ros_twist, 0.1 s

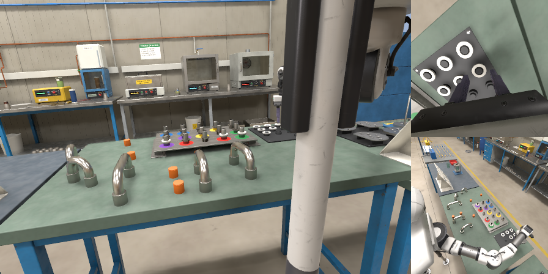R 853 -210 55, 0 0 -100, -32 -95 0, 47. Base. Camera -144 342 313, 95 -14 -29, -17 -98 -6

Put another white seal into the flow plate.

twist: {linear: {x: 0.000, y: 0.000, z: -0.070}, angular: {x: 0.00, y: 0.00, z: 0.00}}
gripper: {position: 0.047}
cmd_vel: {linear: {x: 0.000, y: 0.000}, angular: {z: 0.00}}
